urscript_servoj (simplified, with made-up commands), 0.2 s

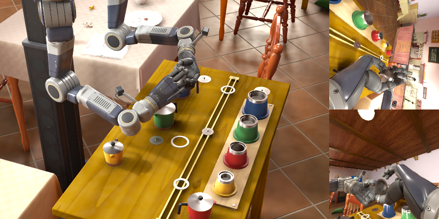R joints 56 -4 -39 85 110 -80 -68, 424 -62 228, 17 97 -19, 56 6 83, 59, tips 15 10 124, 24 84 125, 6 84 125, -10 40 66, -21 39 59. L joints -4 3 0 95 72 -72 55, 427 -36 221, -16 -97 20, -71 25 66, 35, tips 14 -22 124, 23 -72 125, 6 -72 125, -10 -43 56, -22 -42 51. Torso joints 645. Base. Camera 908 -1452 1159, -29 76 -59, 93 36 0
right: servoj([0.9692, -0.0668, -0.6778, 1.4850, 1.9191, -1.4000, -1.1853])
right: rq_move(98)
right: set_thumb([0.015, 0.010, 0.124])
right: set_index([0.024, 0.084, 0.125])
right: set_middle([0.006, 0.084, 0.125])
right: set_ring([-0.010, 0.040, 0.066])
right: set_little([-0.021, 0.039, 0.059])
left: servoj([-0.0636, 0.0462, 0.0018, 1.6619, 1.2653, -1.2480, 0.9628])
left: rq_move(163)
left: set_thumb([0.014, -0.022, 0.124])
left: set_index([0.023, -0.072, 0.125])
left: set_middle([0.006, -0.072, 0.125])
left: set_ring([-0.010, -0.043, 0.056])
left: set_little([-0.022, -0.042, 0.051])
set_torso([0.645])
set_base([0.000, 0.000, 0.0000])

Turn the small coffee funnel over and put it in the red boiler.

right: servoj([0.9544, -0.0703, -0.6921, 1.4797, 1.9243, -1.3748, -1.2046])
right: rq_move(97)
right: set_thumb([0.015, 0.009, 0.124])
right: set_ring([-0.010, 0.040, 0.065])
left: rq_move(203)
left: set_thumb([0.016, -0.036, 0.121])
left: set_index([0.022, -0.064, 0.124])
left: set_middle([0.006, -0.066, 0.123])
left: set_little([-0.021, -0.041, 0.051])
set_base([0.000, 0.000, 0.0002])
